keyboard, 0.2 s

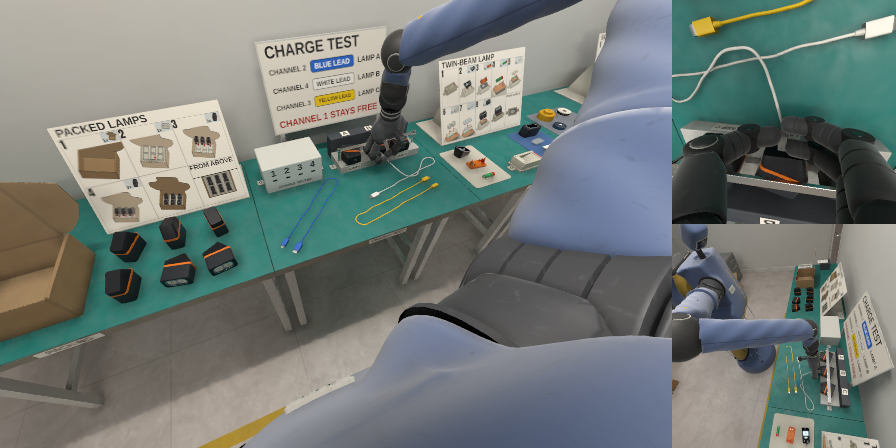R 169 566 780, 4 98 18, -93 11 -36, 2, tips 0 -15 159, 15 6 159, -15 13 160. Base. Camera 617, 0 77 64, 100 0 0

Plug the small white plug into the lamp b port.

> z8 thumb 0 -9 3 index 0 12 1 middle 0 8 1
